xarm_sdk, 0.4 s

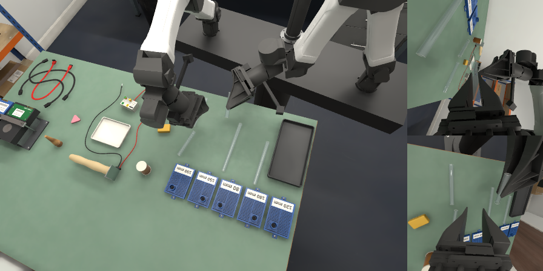R 420 -118 119, -19 34 -92, -12 92 36, 33. L 368 -46 102, 78 -58 -24, 36 12 92, 13. Camera 711 137 731, -31 -30 -90, -51 85 -10
right.set_servo_cartesian([419.7, -117.8, 119.1, 158.5, -7.7, -169.8])
right.set_gripper_position(371)
left.set_servo_cartesian([368.4, -46.1, 101.9, 104.3, 17.5, 58.1])
left.set_gripper_position(147)

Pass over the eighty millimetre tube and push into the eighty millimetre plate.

right.set_servo_cartesian([436.9, -166.5, 65.1, 170.7, -7.5, -171.7])
left.set_servo_cartesian([406.8, -24.9, 109.2, 108.3, 30.0, 68.4])
left.set_gripper_position(93)
